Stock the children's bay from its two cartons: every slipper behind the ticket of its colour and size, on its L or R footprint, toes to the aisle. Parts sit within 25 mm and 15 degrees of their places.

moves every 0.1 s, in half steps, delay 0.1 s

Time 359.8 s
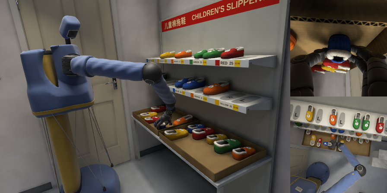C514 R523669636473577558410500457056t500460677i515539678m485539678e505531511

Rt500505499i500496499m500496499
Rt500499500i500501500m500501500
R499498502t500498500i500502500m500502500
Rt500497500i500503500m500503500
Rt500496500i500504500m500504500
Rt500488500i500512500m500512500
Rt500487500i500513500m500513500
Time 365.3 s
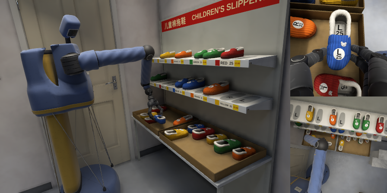C514 R514652655523585452409500458063t500457676i515542678m485542678e502502621

R500476500e493478510
Re495494511
hold
hold
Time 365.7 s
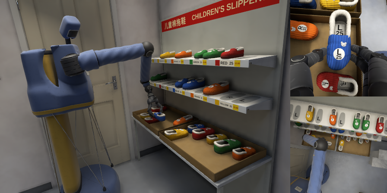C514 R514649655522585452409500458063t500457676i515542678m485542678e501498622

R495482507498494499500
R490462515498488499500
R481436524500482500500
R477416530500474500500
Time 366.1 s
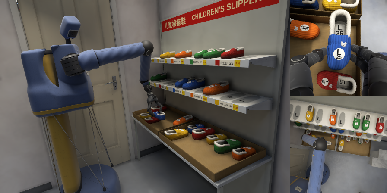C514 R513644657525584453412500452063t500457676i515542678m485542678e500491623

R475402533500470500500
R474398538499468502500
R474396538499468502500e470416508
R474398538500468500500e468414504
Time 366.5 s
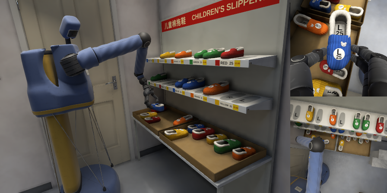C514 R508623664535585460425500433063t500457676i515542678m485542678e495472624

R474396538500468500500e468414497
R475396536499470502500e468420493
R474396538499470502500e467422487
R474396538500468500500e465422483
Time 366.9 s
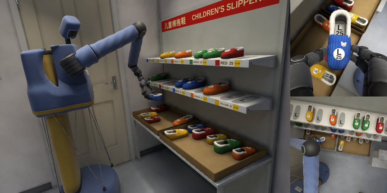C514 R503601672544585470443500418063t500457676i515542678m485542678e487453622

R475398536500468500500
R475398536500468500500
R474398538500468500500
R474398538500468500500e466432469
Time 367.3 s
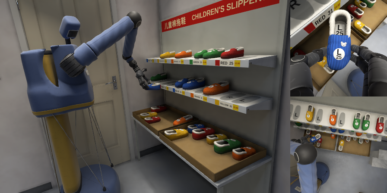C514 R498579680550585482465500406063t500457676i515542678m485542678e480436616

R475396536500468500500e463432465
R475396536499468502500e467438460
R476396539499468502500
R476398539500468500500
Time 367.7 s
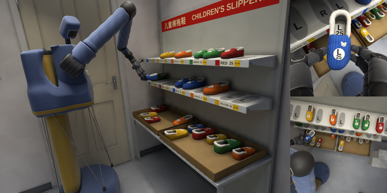C514 R493557689553585494489499401063t500457676i515542678m485542678e472421607

R475398536500468500500
R475398536500468500500e472454452
R477398537500468500500e472456449
R476398539500468500500e475462451
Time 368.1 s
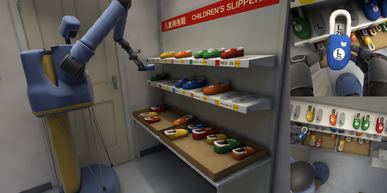C514 R488535697553585507514499401063t500457676i515542678m485542678e465411597

R477398537500468500500e480468452
R481404538502470501500e485474455
R504424539502476501500e494486469
R531448543500482500500
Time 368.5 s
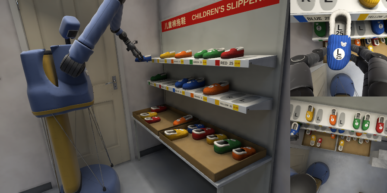C514 R484514705549585518536499407063t500457676i515542678m485542678e460404588

R562474548500490500500
R585496549501496498500
R597506550
R595508549e525534534
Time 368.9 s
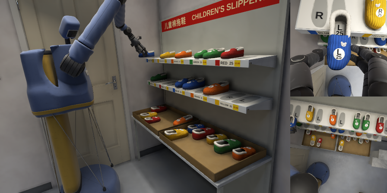C514 R499510715548585521542499409063t500457676i515542678m485542678e465409593

R596506547e523534538
R592506546e524536539
R581512541e524536539
R563518531e522534532
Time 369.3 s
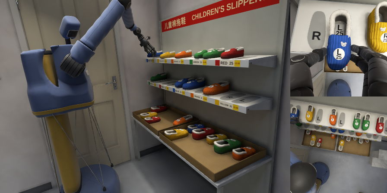C514 R520512725548585521542499409063t500457676i515542678m485542678e469416601

R541518521e517528524
R520516514e513520514
R505508506
hold
